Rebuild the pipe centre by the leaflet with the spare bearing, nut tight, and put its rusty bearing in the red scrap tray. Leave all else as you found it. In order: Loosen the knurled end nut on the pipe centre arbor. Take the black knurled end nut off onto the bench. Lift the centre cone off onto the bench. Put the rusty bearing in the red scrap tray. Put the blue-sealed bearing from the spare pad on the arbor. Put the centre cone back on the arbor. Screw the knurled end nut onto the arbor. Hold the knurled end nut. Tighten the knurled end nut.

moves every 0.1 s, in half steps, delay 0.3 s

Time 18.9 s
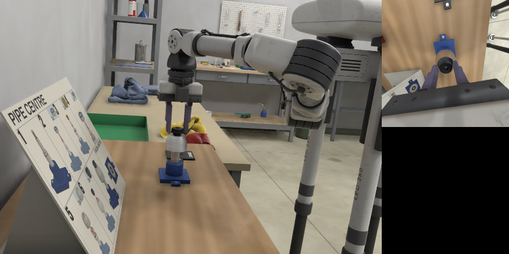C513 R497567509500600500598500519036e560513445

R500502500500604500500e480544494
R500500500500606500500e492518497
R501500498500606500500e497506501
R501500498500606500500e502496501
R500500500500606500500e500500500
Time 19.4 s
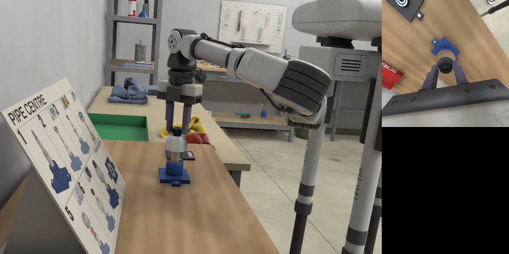C513 R497568509500600500585500447036e556524442

R500500500500606500500e499496502
R500502500501606498500e500498500
R500502500501606498500e496506499
R500500500500606500500e500500500
R500500500502606501500e500502500
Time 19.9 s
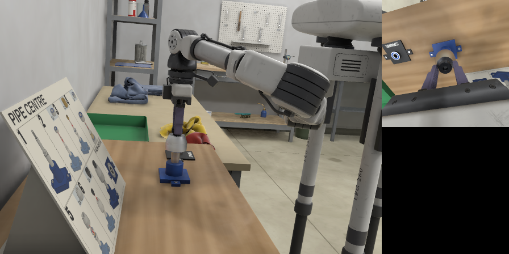C513 R497568509500600500505500400036e556524442

R500500500502604501500e504494501
R500500500500606500500e500500500
R500500500500606500500e502494501
R500500500500606500500e496508499
R500500500500606500500e500498500
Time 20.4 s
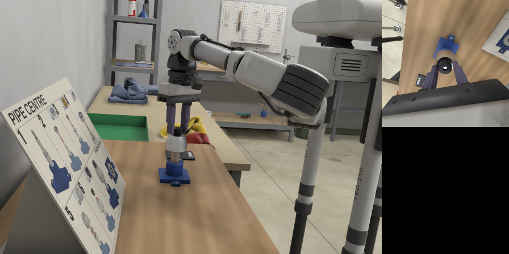C513 R497568509500600501421500439036e556524442

R500502500502606501500e498508499
R500500500502606501500e504494501
R500500500500606500500e500500500
R500500500500606500500e504490501
R500502500501606498500e498504499
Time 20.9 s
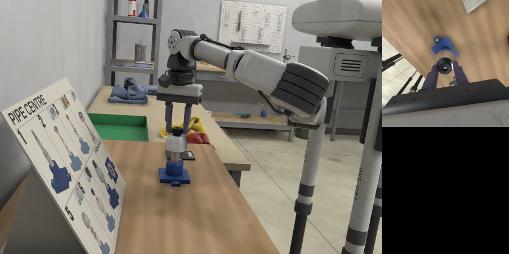C513 R497568509500600500405500531036e555525442

R500500500500606500500e498504499
R500500500502604501500e500504500
R500500500502592501500
R500500500500574500500e489524498
R500502500500542500500
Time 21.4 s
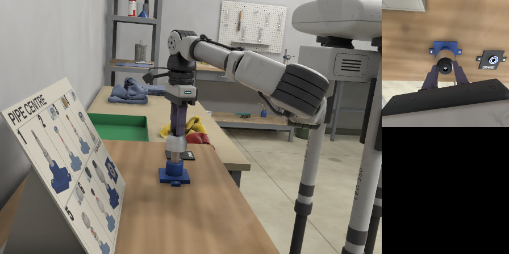C513 R497568509500600500472500596036e555525442

hold
R500500500500502500500
hold
hold
R500500500500500500464
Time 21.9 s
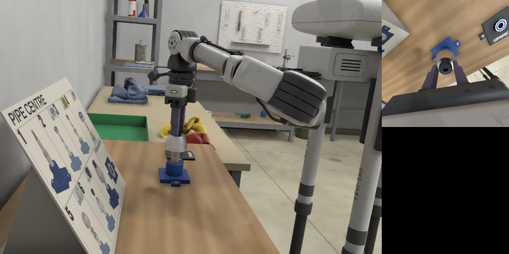C513 R497568509500600500525500597036e554528442

hold
hold
hold
hold
hold
R500500500500494500500
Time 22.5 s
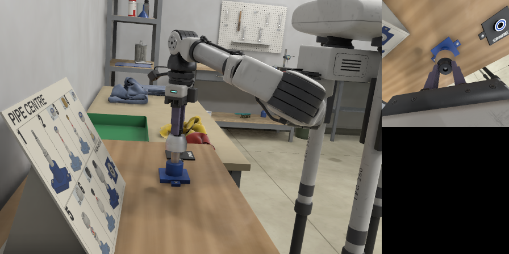C513 R497568509500600500525500597029e554528442

R500500500500470500500e506484502
R500500500500444500500
R500500500498418499500e514462505
R500498500498402499500
R500498500500396500500e520450509
R500498500500394500500
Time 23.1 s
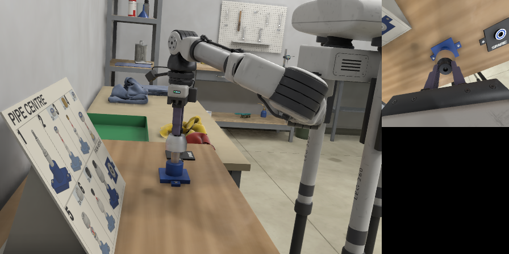C513 R497568509500600500505500600029e555526442

R500498500498394499500e505478506
R499498502498394499500
R499498502498394499500e496498502
R499496502498394499500
R499496502498394499500e497500501
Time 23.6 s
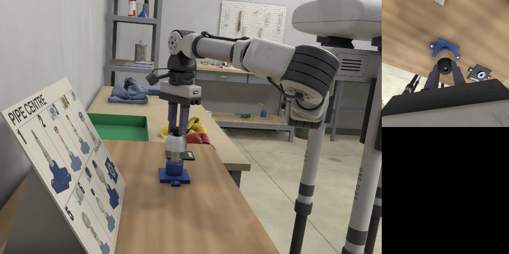C513 R497568509500600500423500563029e559516444

R499496502498394499500
R499496502500394500500e496506499
R499496502500394500500e496504499
R499496502500394500500e494510498
R499496502500394500500e502496501
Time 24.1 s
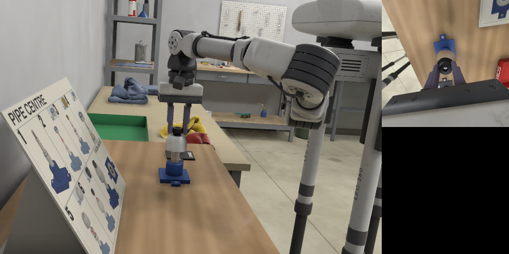C513 R497568509500600500404500472029e560514444

R497496501500394500500e495500504
R497496501498394499500e498492503
R497494501498394499500e496498502
R497494501499394502500e501494503
R497494501499394502500e500500500
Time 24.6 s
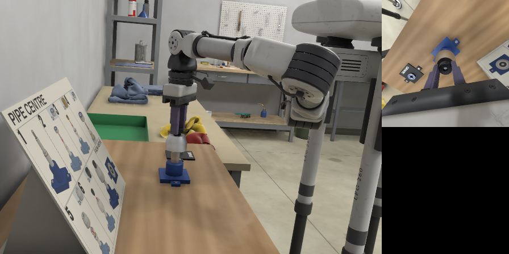C513 R497568509500600500469500405029e560515444

R497494501499394502500e497502501
R497494501497394501500e496498502
R497494501497394501500e499496502
R497494501497394501500e501490503
R498494499500396500500e501494503
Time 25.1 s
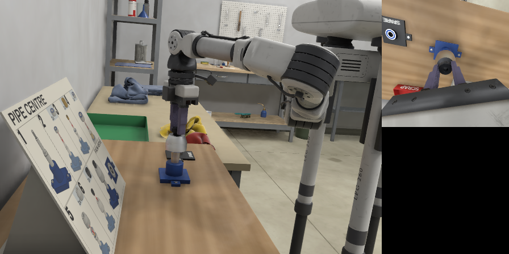C513 R497568509500600501560500420029e559515444

R498494499500408500500e497502501
R498494499498426499500
R498494499498456499500
hold
hold
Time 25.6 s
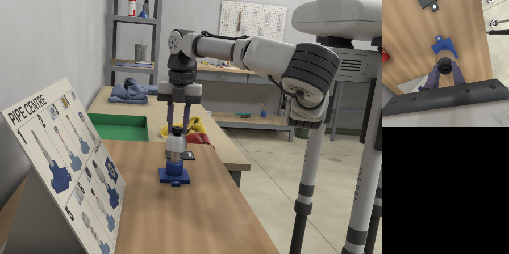C513 R497568509500600501600500500029e560515444

R498494499500500500500
R498494499500500500510
R498494499500500500507
hold
hold
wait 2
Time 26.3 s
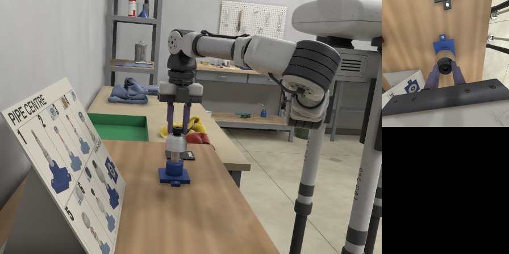C513 R497568509500600500598500521029e560513444

hold
hold
R500500500500506500500
R500500500500530500500
R502500501500558500500
R500502500500582500500
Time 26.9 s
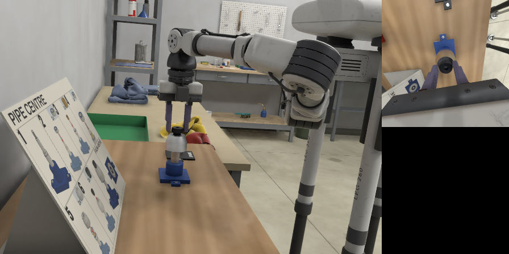C513 R497567509500600500598500520036e560513445

R500502500500598500500e484540492
R500500500500604500500
R500500500500606500500e491522496
R500502500500606500500e497510498
R501500498500606500500e502496501
